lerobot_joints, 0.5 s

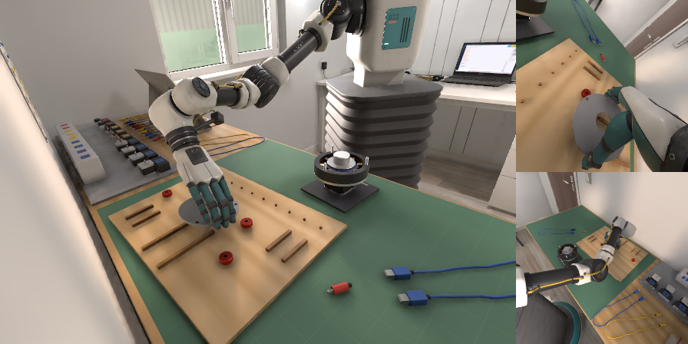R joints 37 50 59 72 -80 -64, 509 -559 54, 9 -5 -99, 77 64 3, 96, tips 15 -22 118, 21 114 120, 3 115 121, -12 112 119, -28 106 101. Torso joints 353. Base. Camera 975 -434 387, -88 -3 -48, 1 100 -9
{"j1.pos": 37.0, "j2.pos": 49.7, "j3.pos": 59.4, "j4.pos": 71.7, "j5.pos": -80.1, "j6.pos": -64.0, "grip.pos": 100, "thumb_x.pos": 15.1, "thumb_y.pos": -22.5, "thumb_z.pos": 117.7, "index_x.pos": 21.4, "index_y.pos": 114.0, "index_z.pos": 119.6, "middle_x.pos": 3.5, "middle_y.pos": 114.9, "middle_z.pos": 120.6, "ring_x.pos": -12.3, "ring_y.pos": 112.1, "ring_z.pos": 119.0, "little_x.pos": -28.3, "little_y.pos": 105.9, "little_z.pos": 101.2, "t1.pos": 352.7, "forward.pos": 0.0, "left.pos": 0.0, "turn_left.pos": 0.0}

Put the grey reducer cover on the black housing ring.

{"j1.pos": 32.2, "j2.pos": 52.5, "j3.pos": 68.3, "j4.pos": 73.9, "j5.pos": -78.8, "j6.pos": -55.6, "grip.pos": 100, "thumb_x.pos": 12.1, "thumb_y.pos": -10.5, "thumb_z.pos": 120.7, "index_x.pos": 20.4, "index_y.pos": 105.0, "index_z.pos": 122.6, "middle_x.pos": 3.8, "middle_y.pos": 107.2, "middle_z.pos": 122.4, "ring_x.pos": -11.3, "ring_y.pos": 109.1, "ring_z.pos": 120.0, "little_x.pos": -28.2, "little_y.pos": 106.1, "little_z.pos": 101.5, "t1.pos": 352.8, "forward.pos": 0.1, "left.pos": 0.0, "turn_left.pos": 0.0}
